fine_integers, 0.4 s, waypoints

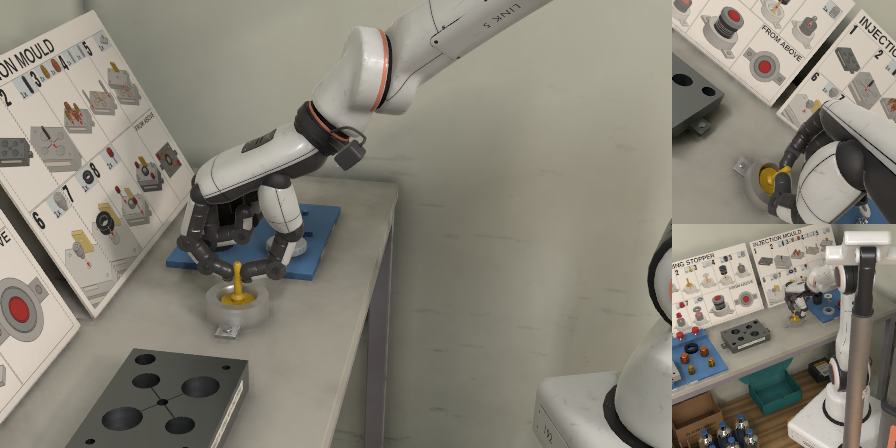R 498 -251 43, 7 -3 -100, 96 -28 8, 0, tips 25 52 154, 26 77 157, 9 64 90, -14 60 80, -31 60 72. Camera 578 710 542, -18 -89 -41, -98 19 2
49836,-25065,4270,24556,18446,604,0,2453,5169,15438,2623,7664,15662,919,6402,8960,-1441,5998,7959,-3134,5974,7225

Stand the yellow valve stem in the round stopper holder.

49835,-25065,3470,24578,18453,721,0,2454,5065,15438,2620,7771,15676,917,6414,8966,-1438,5908,7958,-3046,5900,7286
